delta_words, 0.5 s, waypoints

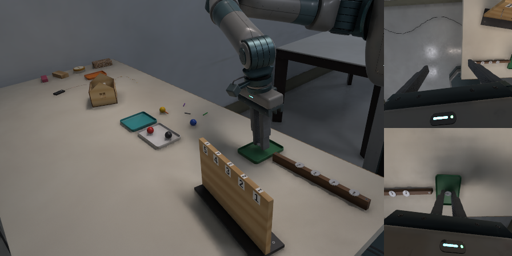R 157 469 728, 7 100 4, -46 0 89, 21. L 364 287 346, 0 100 0, -68 0 73, 128. Camera 499, -4 49 87, 100 8 0

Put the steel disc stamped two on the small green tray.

R down 10 tipaway 0 close 8 L right 0 tipaway 0
